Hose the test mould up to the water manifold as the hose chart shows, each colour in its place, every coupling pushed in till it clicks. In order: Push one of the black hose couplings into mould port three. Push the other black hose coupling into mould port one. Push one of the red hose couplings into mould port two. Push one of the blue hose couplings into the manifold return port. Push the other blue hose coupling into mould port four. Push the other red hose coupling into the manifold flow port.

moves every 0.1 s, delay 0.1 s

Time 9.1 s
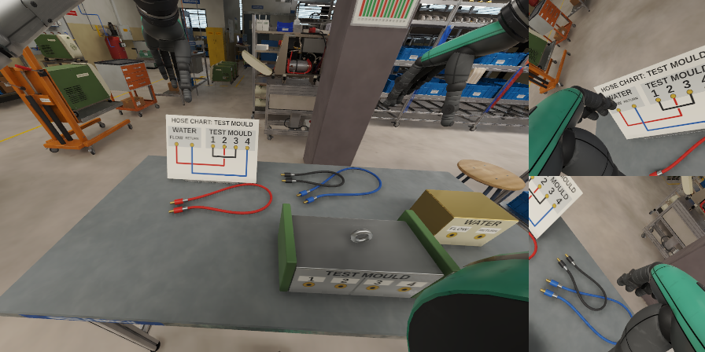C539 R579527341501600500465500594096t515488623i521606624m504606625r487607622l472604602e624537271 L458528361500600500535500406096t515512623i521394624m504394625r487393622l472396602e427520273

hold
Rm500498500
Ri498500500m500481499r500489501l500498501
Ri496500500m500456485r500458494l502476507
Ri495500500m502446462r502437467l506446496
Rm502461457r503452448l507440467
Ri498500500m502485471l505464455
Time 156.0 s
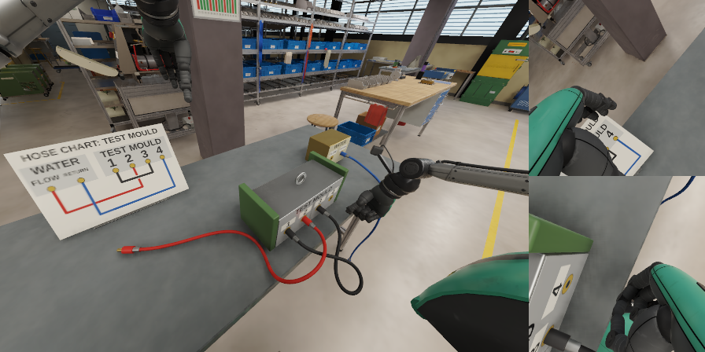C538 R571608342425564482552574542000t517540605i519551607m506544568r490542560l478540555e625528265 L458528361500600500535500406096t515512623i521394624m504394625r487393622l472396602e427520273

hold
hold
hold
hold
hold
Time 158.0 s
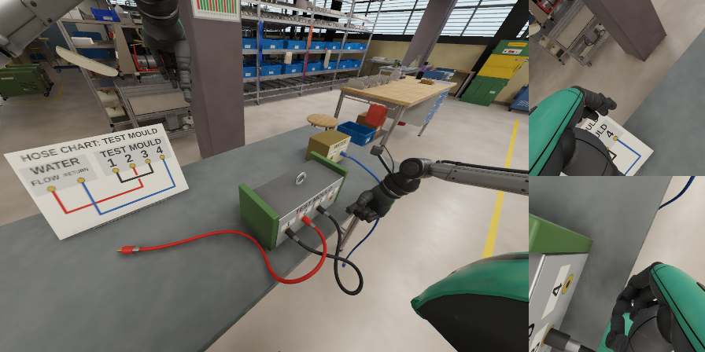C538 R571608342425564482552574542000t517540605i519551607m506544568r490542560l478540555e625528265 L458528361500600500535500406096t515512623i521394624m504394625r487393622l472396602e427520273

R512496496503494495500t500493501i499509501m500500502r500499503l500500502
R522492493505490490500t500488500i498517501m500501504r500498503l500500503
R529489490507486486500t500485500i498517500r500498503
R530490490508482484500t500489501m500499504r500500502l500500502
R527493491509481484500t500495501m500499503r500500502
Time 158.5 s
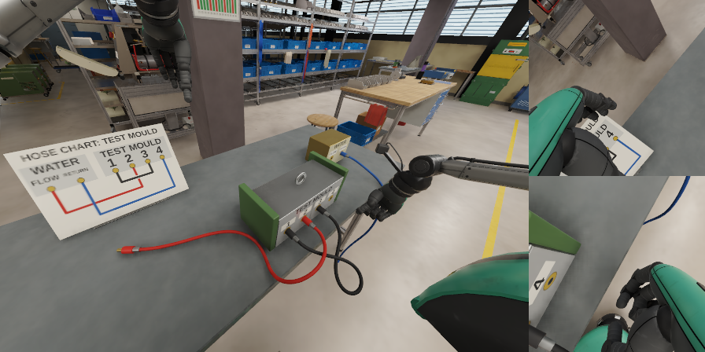C538 R582605338439576476555561557016t517526606i517569608m506545572r491539564l478540558e625522259 L458528361500600500535499406096t515512623i521394624m504394625r487393622l472396602e427520273

R523496493509481483500r500501502l501499502
R520498494509481483500
R517499495509481483500i500499500
R517500494509481483500
R518500494509481483500
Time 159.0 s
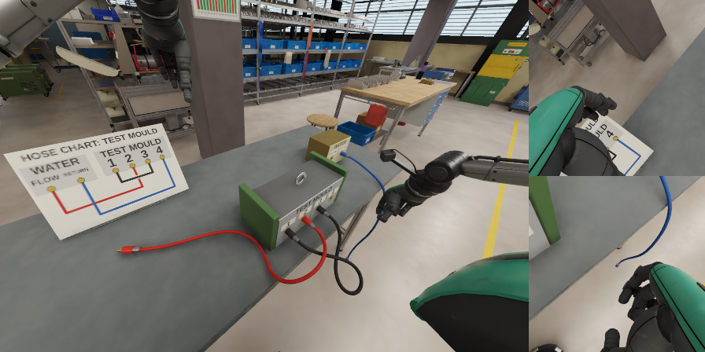C538 R594604335474593475545535582019t517523607i517571608m506544574r491540566l479539560e624515253 L458528361500600500535499406096t515512623i521394624m504394625r487393622l472396602e427520273

R518500494509481484500
R517500494509482484500
R518500493509482483500
R517500493509482484500
R516501494508483485500
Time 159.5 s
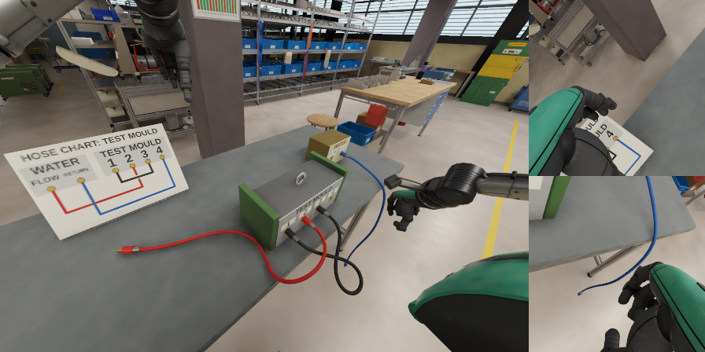C538 R605604333510599488522510597019t517523607i517570608m506544574r491540566l479539560e622509247 L458528361500600500535499406096t515512623i521394624m504394625r487393622l472396602e427520273

R512501495506487489500
R509500497504492493500
R504500498502496496500
hold
R500500500
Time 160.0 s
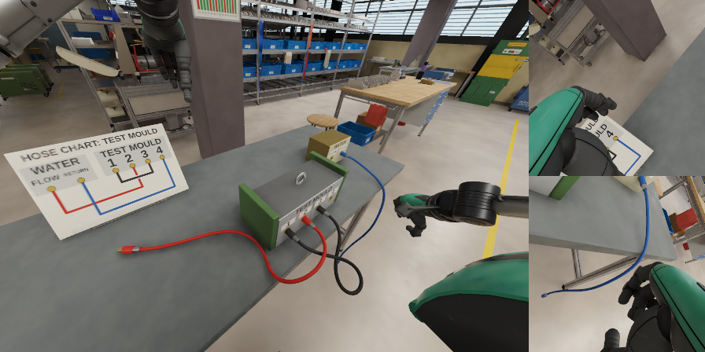C538 R610605332526597499506500600019t517523607i517570608m506544574r491540566l479539560e621508243 L458528361500600500535500406096t515512623i521394624m504394625r487393622l472396602e427520273

hold
hold
B500497500
B499492499
B497485499
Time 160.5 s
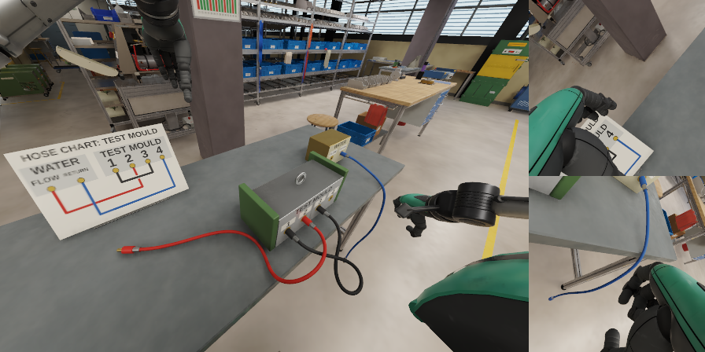C538 R611604332526596499506500600019t517523607i517570608m506544574r491540566l479539560e622508244 L458528361500600500535500406096t515512623i521394624m504394625r487393622l472396602e428520274

B496479499
B495472498
B495467497
B494461497
B493457497
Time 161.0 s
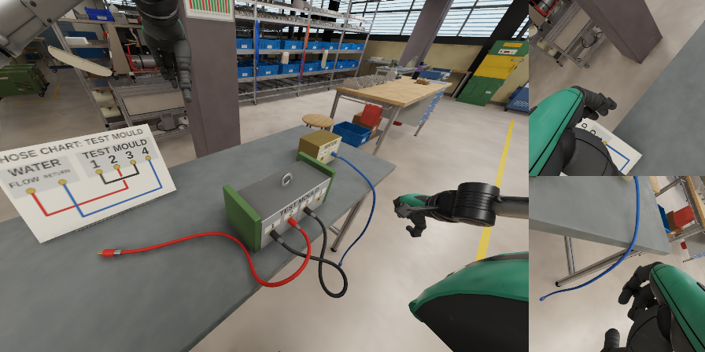C538 R611604332526596499506500600019t517523607i517570608m506544574r491540566l479539560e624508244 L458528361500600500535500406096t515512623i521394624m504394625r487393622l472396602e430520274

B492453497
B491451497
B491449497
B491448496
B492448496
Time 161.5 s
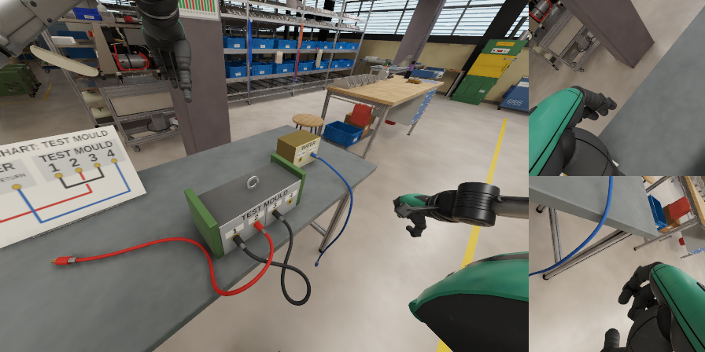C538 R610605332526597499506500600019t517523607i517570608m506544574r491540566l479539560e624508244 L458528361500600500535500406096t515512623i521394624m504394625r487393622l472396602e430520274

B491449497
B492451497
B492454497
B493458497
B493463497
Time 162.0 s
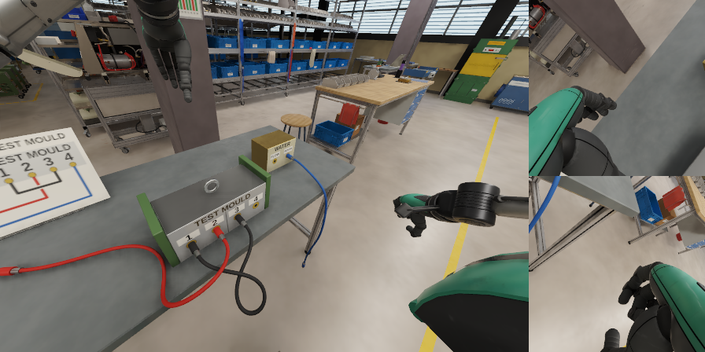C539 R610605332526597498506500600019t517523607i517570608m506544574r491540566l479539560e623508244 L458528361500600500535500406096t515512623i521394624m504394625r487393622l472396602e429520274

B495468498
B496474498
B497480499
B498487499
hold
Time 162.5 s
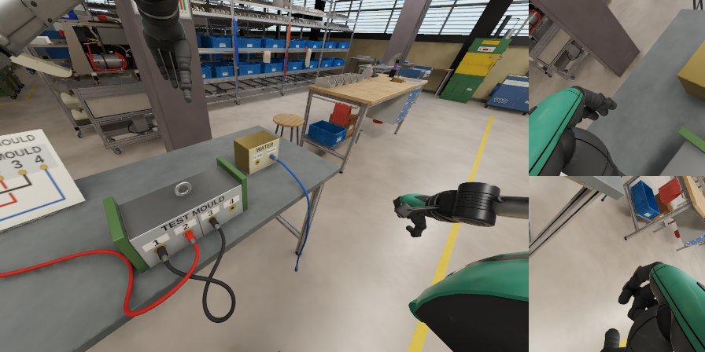C539 R610605331526597498506500600019t517523607i517570608m506544574r491540566l479539560e621508243 L458528361500600499535500406096t515512623i521394624m504394625r487393622l472396602e427520273

hold
hold
hold
hold
hold
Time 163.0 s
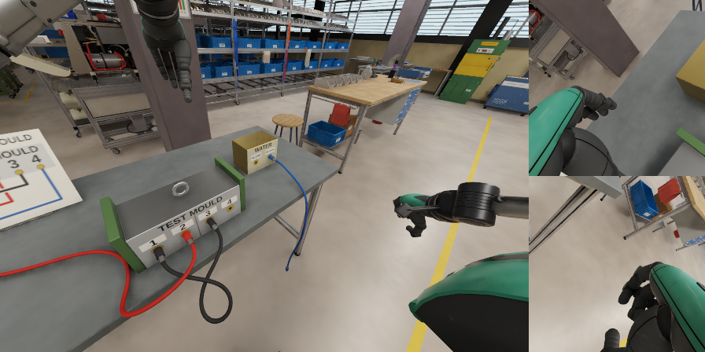C538 R611604332526596498506500600019t517523607i517570608m506544574r491540566l479539560e622508244 L458528361500600500535499406096t515512623i521394624m504394625r487393622l472396602e428520273

hold
hold
hold
hold
hold
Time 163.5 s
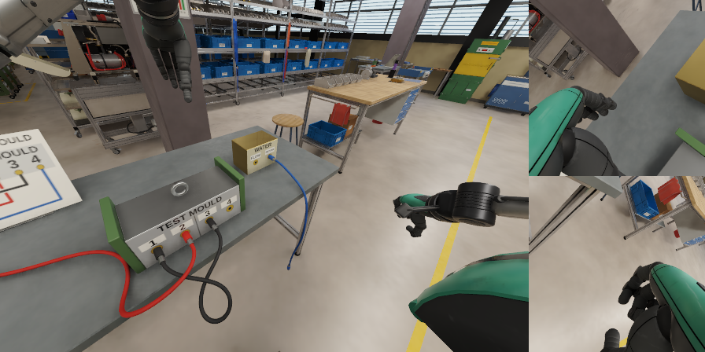C538 R611605332526597498506500600019t517523607i517570608m506544574r491540566l479539560e622508244 L458528361500600500535500406096t515512623i521394624m504394625r487393622l472396602e428520273

hold
hold
hold
hold
hold
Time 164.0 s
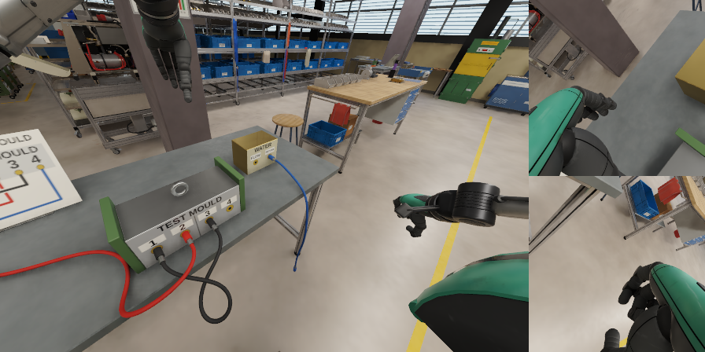C538 R610605332526597498506500600019t517523607i517570608m506544574r491540566l479539560e621508244 L458528361500600500535500406096t515512623i521394624m504394625r487393622l472396602e427520273

hold
hold
hold
hold
hold
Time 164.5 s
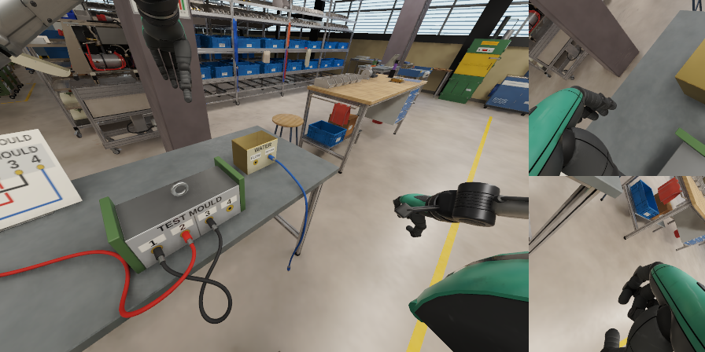C538 R610605332526597498506500600019t517523607i517570608m506544574r491540566l479539560e621508244 L458528361500600500535500406096t515512623i521394624m504394625r487393622l472396602e427520273

hold
hold
hold
hold
hold
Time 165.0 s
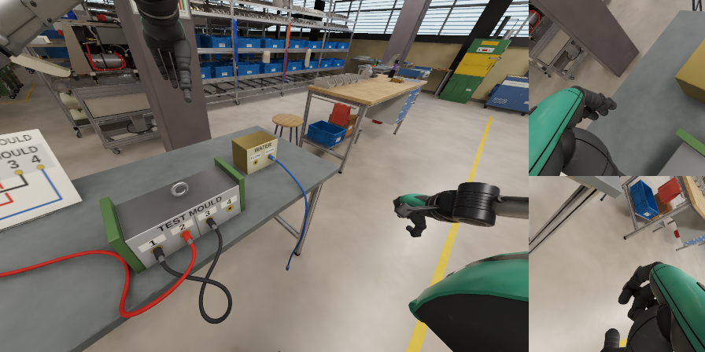C538 R610605332526597498506500600019t517523607i517570608m506544574r491540566l479539560e621508244 L458528361500600500535500406096t515512623i521394624m504394625r487393622l472396602e427520273

hold
hold
hold
hold
hold
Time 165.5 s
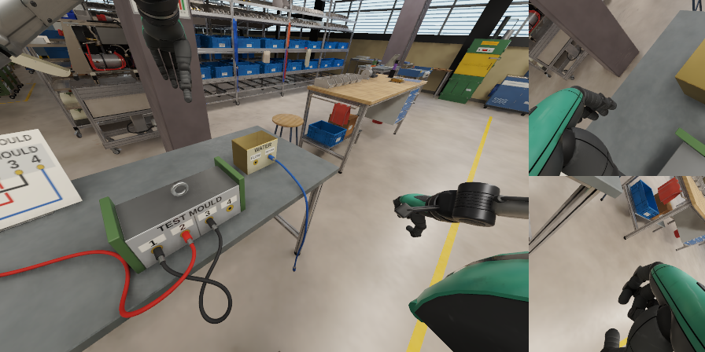C538 R610605332526597498506500600019t517523607i517570608m506544574r491540566l479539560e621508244 L458528361500600500535500406096t515512623i521394624m504394625r487393622l472396602e427520273

hold
hold
hold
hold
hold
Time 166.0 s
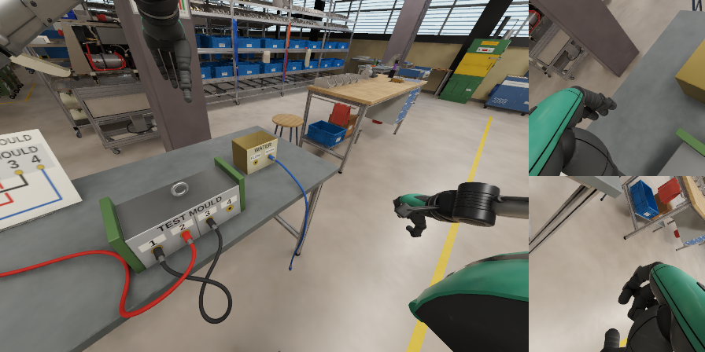C538 R610605332526597498506500600019t517523607i517570608m506544574r491540566l479539560e621508244 L458528361500600500535500406096t515512623i521394624m504394625r487393622l472396602e427520273

hold
hold
hold
hold
hold
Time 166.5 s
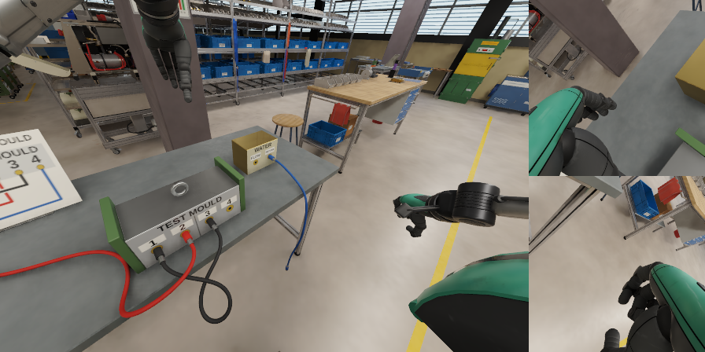C538 R610605332526597498506500600019t517523607i517570608m506544574r491540566l479539560e621508244 L458528361500600500535500406096t515512623i521394624m504394625r487393622l472396602e427520273

hold
hold
hold
hold
hold
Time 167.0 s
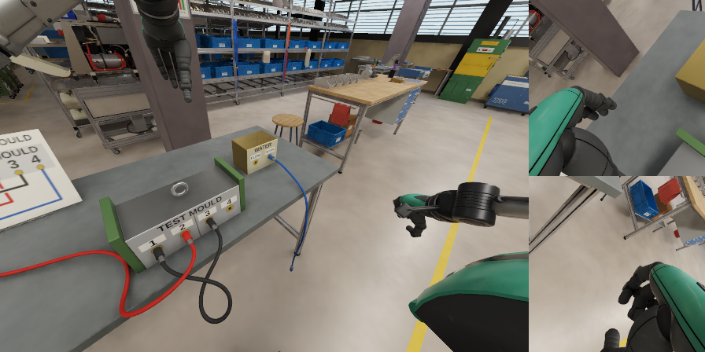C538 R610605332526597498506500600019t517523607i517570608m506544574r491540566l479539560e621508244 L458528361500600500535500406096t515512623i521394624m504394625r487393622l472396602e427520273

hold
hold
hold
hold
hold
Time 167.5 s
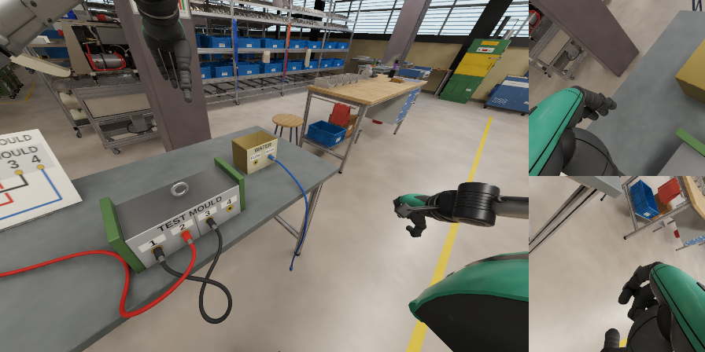C538 R610605332526597498506500600019t517523607i517570608m506544574r491540566l479539560e621508244 L458528361500600500535500406096t515512623i521394624m504394625r487393622l472396602e427520273

hold
hold
hold
R493505501501497498500
R485511502501494496500
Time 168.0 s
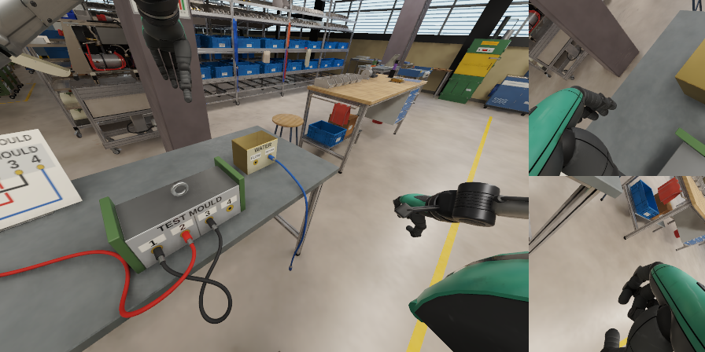C538 R610605332526596499506500600019t517523607i517570608m506544574r491540566l479539560e621508244 L458528361500600500535500406096t515512623i521394624m504394625r487393622l472396602e427520273

R472522505502489493500
R462530507504485489500
R453536508505482487500
R452538509505481487500
R451539509505481487500
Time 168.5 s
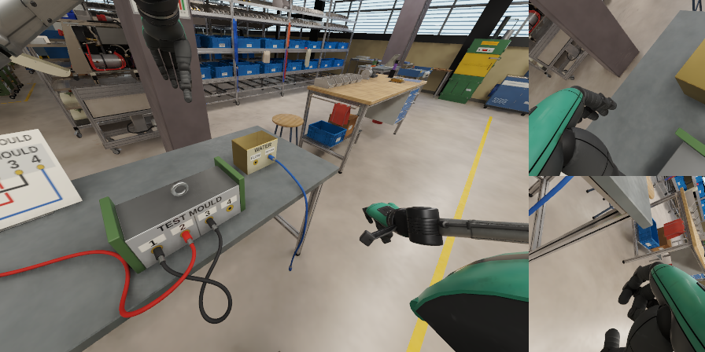C538 R591620336543589514478495597019t517523607i517570608m506544574r491540566l479539560e625525260 L458528361500600500535500406096t515512623i521394624m504394625r487393622l472396602e427520273

R452539508505481487500
R452539508505480486500
R453539508506480487500
R453539509506481487500
R456539509505482487500
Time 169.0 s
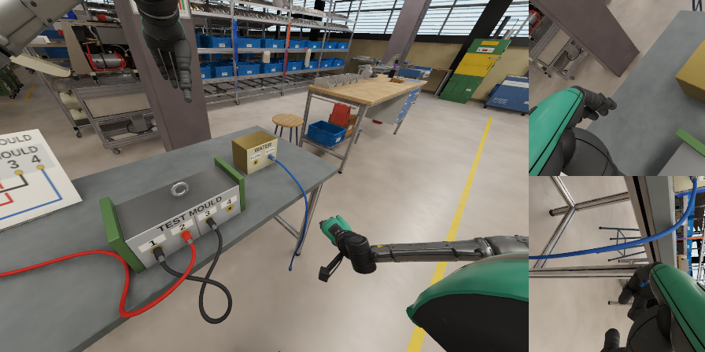C538 R567640342554575538445496584019t517523607i517570608m506544574r491540566l479539560e618552280 L458528361500600500535500406096t515512623i521394624m504394625r487393622l472396602e427520273

R463540510506485488500
R473541511507487490500
R483543512507490492500e473534513
R490543513507493494500
R493543514508494494500
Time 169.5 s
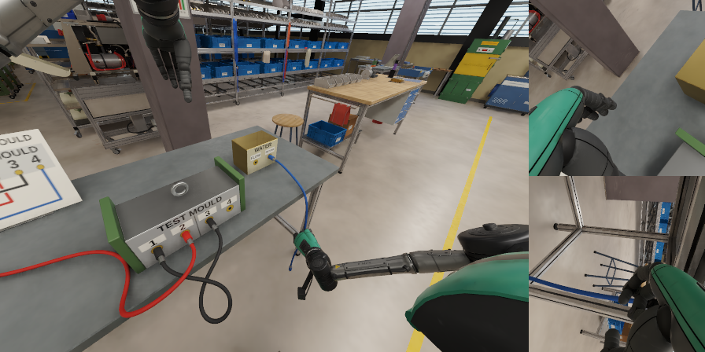C538 R553661349556559558429499570019t517523607i517570608m506544574r491540566l479539560e603573289 L458528361500600500535500406096t515512623i521394624m504394625r487393622l472396602e427520273

R494544513508495494500
R494544514507495494500
R494544514507494494500
R495543514507494494500e458531498
R495540512507495495500e455529495
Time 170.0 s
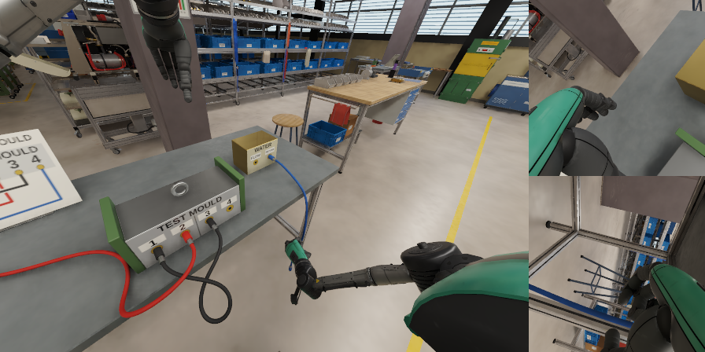C538 R549680356556545569423498563019t517523607i517570608m506544574r491540566l479539560e589587289 L458528361500600500535500406096t515512623i521394624m504394625r487393622l472396602e427520273

R496529510505497496500
R499519506503498497500
R501509503
hold
hold
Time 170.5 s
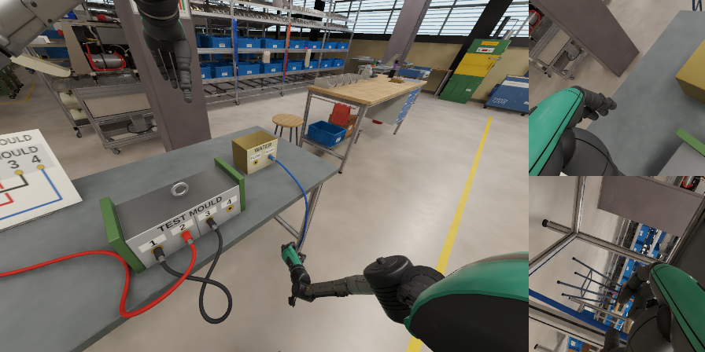C538 R547691360555537575420498559019t517523607i517570608m506544574r491540566l479539560e573597286 L458528361500600500535500406096t515512623i521394624m504394625r487393622l472396602e427520273

R501500500
R501500501
R504500505
R507499509
R510498514
R512497518
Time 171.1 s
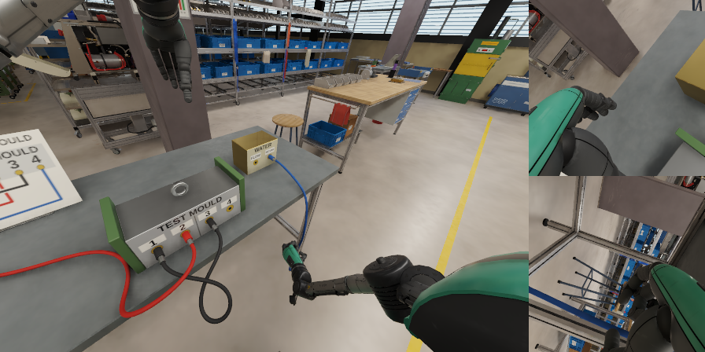C538 R549691362555537575420498560019t517523607i517570608m506544574r491540566l479539560e573597286 L458528361500600500535500406096t515512623i521394624m504394625r487393622l472396602e427520273

R513497519
R513497519
R512498516
R509498512
R505498506
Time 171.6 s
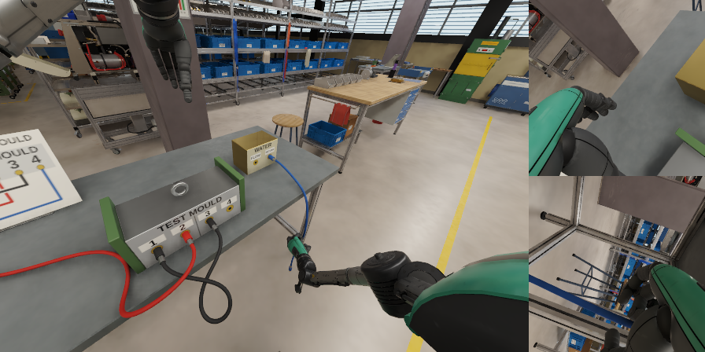C538 R555690371555537575420498560019t517523607i517570608m506544574r491540566l479539560e571596288 L458528361500600500535500406096t515512623i521394624m504394625r487393622l472396602e427520273

R502499503
hold
Rt500503500i500497500
Rt500505500i500495500
Ri500495500
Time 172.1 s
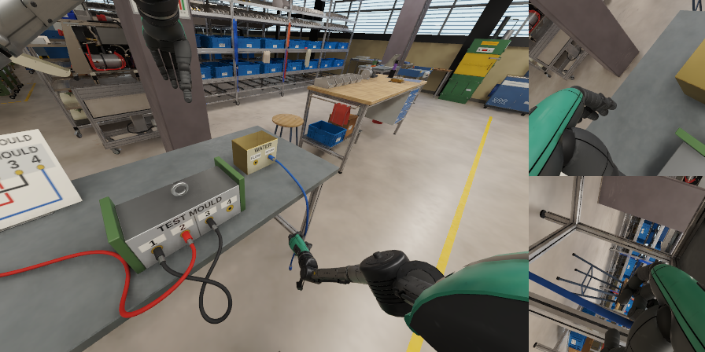C538 R556690373555537575420498560018t517524607i517570608m506544574r491540566l479539560e571596288 L458528361500600500535500406096t515512623i521394624m504394625r487393622l472396602e427520273

Ri500495500
Rt501502500i501495500
Ri501495500
Rt500503500i500495500
Rt500504500i501495500
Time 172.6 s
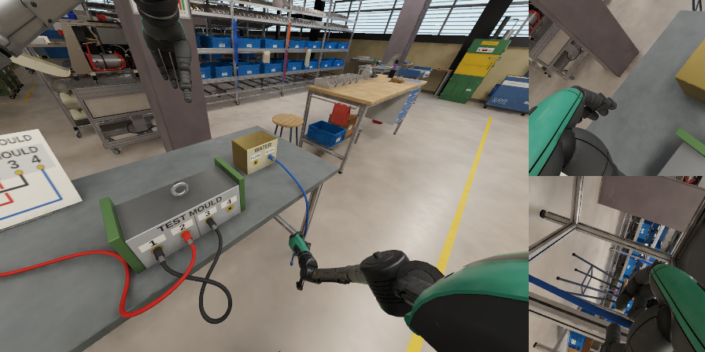C538 R556690373555537575420498560008t518529607i518561608m506544574r491540566l479539560e571596288 L458528361500600500535500406096t515512623i521394624m504394625r487393622l472396602e427520273

Rt500504500i501495500
Rt500504500i501495500
Rt500503500i500495500
Rt500503500i500495500
Rt500504499i501495499
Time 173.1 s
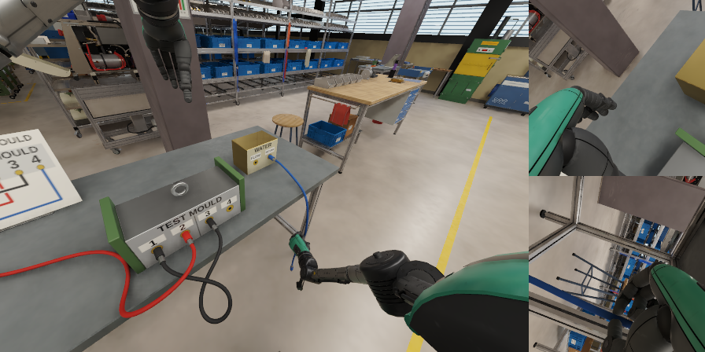C538 R556690373555537575420498560000t517534607i519554609m506544574r491540566l479539560e571596288 L458528361500600500535500406096t515512623i521394624m504394625r487393622l472396602e427520273

Rt500505499i501494498
Rt501505497i501495497l500500499
Rt502514491i503486490m500500497r499500497l500500498
Rt503522484i505480483l500500497
Rt503525483i505478482m500500497r500500497
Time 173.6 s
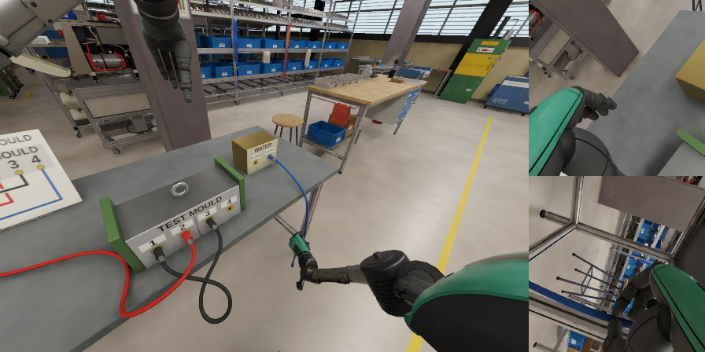C538 R556690373555537575420498560000t517535608i519552609m507544572r490540565l479539558e571596288 L458528361500600500535500406096t515512623i521394624m504394625r487393622l472396602e427520273

Rm500500497r500500497l501501497
Rm500500497r500500497
Rt504525482i506478481m500500497r500500497l501501498
Rm500500497r500500497l500500498
Rm500500497l500500498
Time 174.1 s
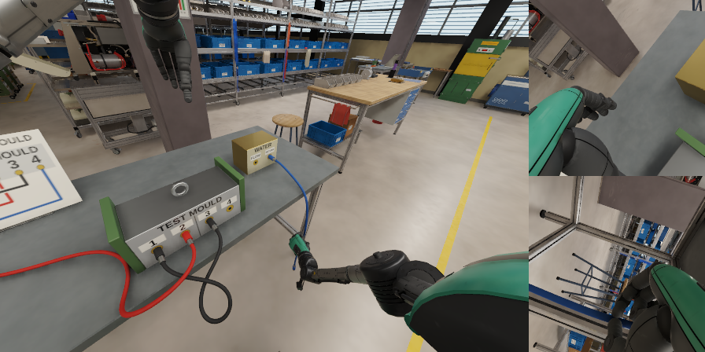C538 R556690373555537575420498560000t517535608i519552609m507544568r490540560l479540554e571596288 L458528361500600500535500406096t515512623i521394624m504394625r487393622l472396602e427520273

Rm500500497r500501497l500500498
Rm500500497l500501498
Rm500501498
Rr500501499
Rm500501499l500501499
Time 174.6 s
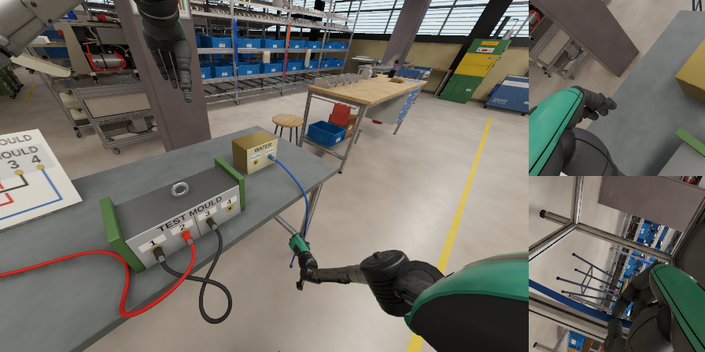C538 R556690373555537575420498560000t517535608i519552609m507544563r490541557l478541552e571596288 L458528361500600500535500406096t515512623i521394624m504394625r487393622l472396602e427520273

Rr499501499
Rr499501499
hold
Rr500501500
hold
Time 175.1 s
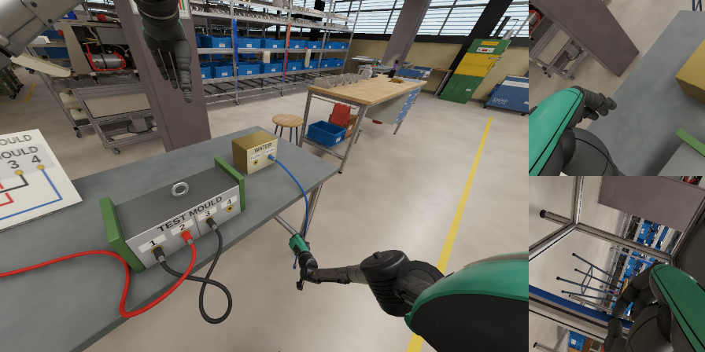C538 R556690373555537575420498560000t517535608i519552609m507545563r490542556l478542551e571596288 L458528361500600500535500406096t515512623i521394624m504394625r487393622l472396602e427520273

hold
hold
hold
hold
hold
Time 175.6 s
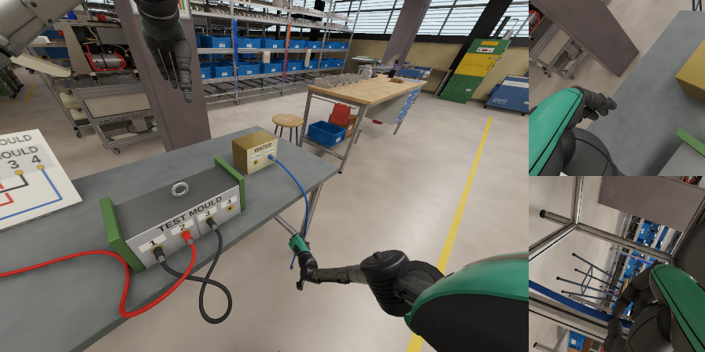C538 R556690373555537575420498560000t517535608i519552609m507545563r490543556l478542551e571596288 L458528361500600500535500406096t515512623i521394624m504394625r487393622l472396602e427520273

hold
hold
hold
hold
hold
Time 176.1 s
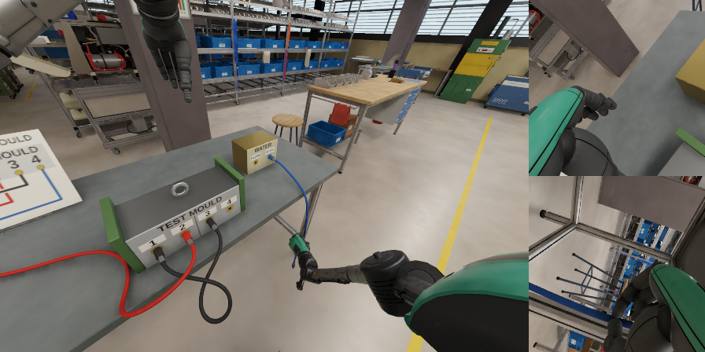C538 R556690373555537575420498560000t517535608i519552609m507545563r490543556l478542551e571596288 L458528361500600500535500406096t515512623i521394624m504394625r487393622l472396602e427520273

hold
hold
hold
hold
hold
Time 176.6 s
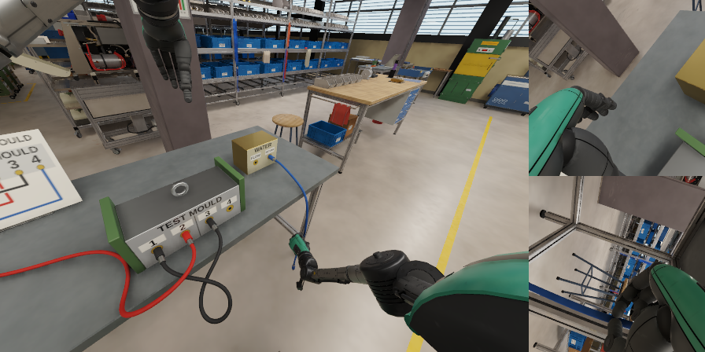C538 R556690373555537575420498560000t517535608i519552609m507545563r490543556l478542551e571596288 L458528361500600500535500406096t515512623i521394624m504394625r487393622l472396602e427520273

hold
hold
hold
hold
hold
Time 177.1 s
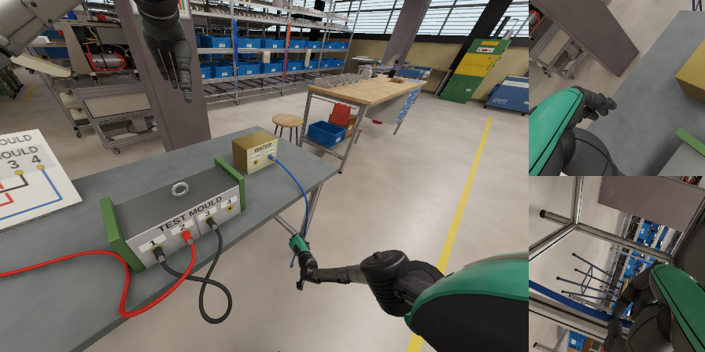C538 R556690373555537575420498560000t517535608i519552609m507545563r490543556l478542551e571596288 L458528361500600500535500406096t515512623i521394624m504394625r487393622l472396602e427520273

hold
hold
hold
hold
hold
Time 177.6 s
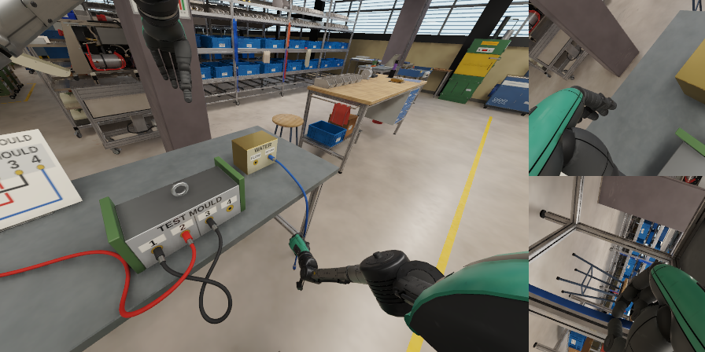C538 R556690373555537575420498560000t517535608i519552609m507545563r490543556l478542551e571596288 L458528361500600500535500406096t515512623i521394624m504394625r487393622l472396602e427520273

hold
hold
hold
hold
hold
